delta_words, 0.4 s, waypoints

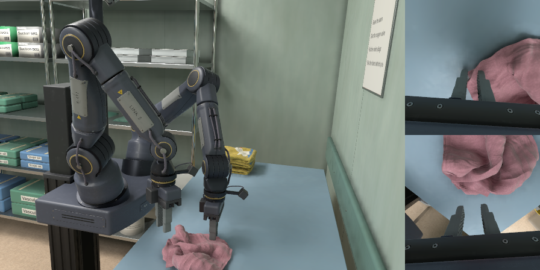R -92 461 838, 0 100 0, 57 0 -82, 28. L 52 556 957, 0 100 -1, -21 0 -98, 16. Base. Camera 1409, 1 24 97, 100 -3 0

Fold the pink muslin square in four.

L down 3 away 1 close 7 B500500500
